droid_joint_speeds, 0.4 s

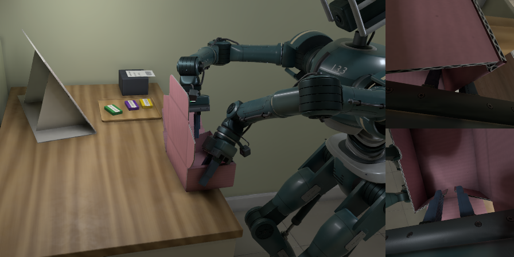R joints 83 31 -81 89 -86 82 -37, 496 -72 875, -2 28 -96, 100 7 0, 26. L joints 106 19 -124 106 -119 76 -88, 516 121 837, 56 28 -78, -4 95 31, 28. Torso joints 301. Base. Camera 838 1043 1464, -27 -86 -44, -96 26 7

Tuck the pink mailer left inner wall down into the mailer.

[0.00, -0.01, 0.00, -0.01, 0.00, 0.00, -0.01, 0.74, -0.06, 0.00, -0.08, -0.03, -0.06, -0.08, 0.04, 0.71, 0.002, 0.000, 0.000, 0.000]
